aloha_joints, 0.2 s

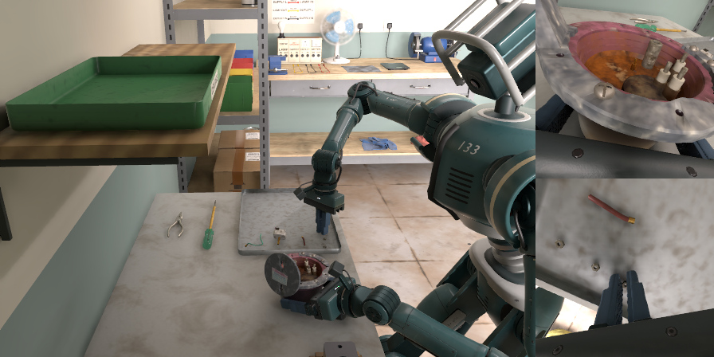R joints 99 64 -122 125 -101 68 20, 352 -266 17, 1 1 -100, 66 -75 0, 7. L joints 1 26 -33 116 -151 28 -5, 449 35 24, 70 -65 -29, -68 -74 2, 99. Torso joints 352. Base. Camera 568 956 703, -4 -92 -39, -100 5 -1
[0.011, 0.454, -0.569, 2.031, -2.643, 0.496, -0.091, 0.90, 1.734, 1.122, -2.136, 2.174, -1.760, 1.179, 0.345, 0.07, 0.352, 0.000, 0.000, 0.000]

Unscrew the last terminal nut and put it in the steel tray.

[0.010, 0.455, -0.568, 2.033, -2.643, 0.495, -0.091, 0.81, 1.735, 1.123, -2.136, 2.175, -1.759, 1.179, 0.345, 0.00, 0.352, 0.000, 0.000, 0.000]
